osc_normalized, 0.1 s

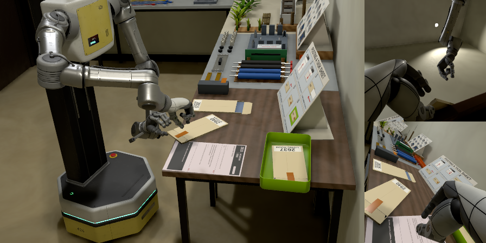R 696 -265 146, 10 22 -97, 39 89 24, 5, tips 16 35 134, 17 66 136, 7 47 80, -11 43 71. L 519 -133 7, 94 -32 -7, -6 2 -100, 28, tips 15 -29 134, 25 -72 135, 7 -73 135, -11 -73 131. Base. Camera 1435 -1561 1000, -44 75 -49, 88 46 -7

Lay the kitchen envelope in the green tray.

[0.000, 0.000, 0.000, 0.000, 0.000, 0.000, 0.90, 0.000, 0.000, 0.000, 0.000, 0.000, 0.000, 0.000, 0.000, 0.000, 0.000, 0.000, 0.000, 0.039, -0.015, -0.003, 0.000, 0.000, 0.000, 0.47, 0.000, 0.000, 0.000, 0.000, 0.000, 0.000, 0.000, 0.000, 0.000, 0.000, 0.000, 0.000, 0.000, 0.000, 0.000]
